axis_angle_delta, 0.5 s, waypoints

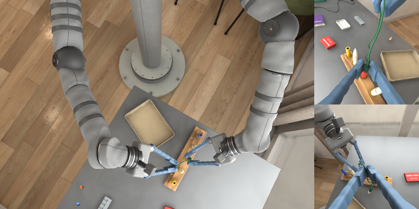R 745 71 1029, 21 76 -62, 96 -26 0, 1. L 730 144 923, 23 -75 -62, -96 -29 0, 12. Camera 695 30 1826, -20 0 -98, 5 100 -1

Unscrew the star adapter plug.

right gripper: 0.0
left position: -0.1 -0.2 0.1; rotation: -0.01 -0.01 1.00 30.5; gripper: 0.0
